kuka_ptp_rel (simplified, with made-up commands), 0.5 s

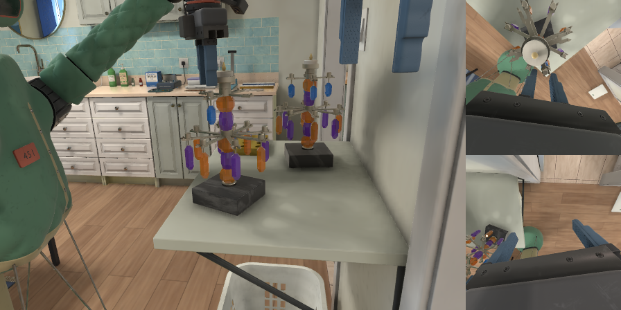R joints -24 133 33 93 128 -89 24, 731 -448 325, 0 0 -100, 0 -100 0, 110. L joints 131 17 -99 107 -52 83 103, 565 -132 277, 0 -1 -100, 32 -95 1, 26. Torso joints 475. Base. Camera 552 -799 345, 8 94 -32, 99 -9 -4

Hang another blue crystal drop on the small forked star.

R: PTP_REL {A1 -0.18, A2 0.04, A3 0.00, A4 -0.10, A5 -0.01, A6 0.07, A7 -0.06}
L: PTP_REL {A1 2.50, A2 9.43, A3 0.40, A4 8.63, A5 1.42, A6 1.83, A7 -0.25}
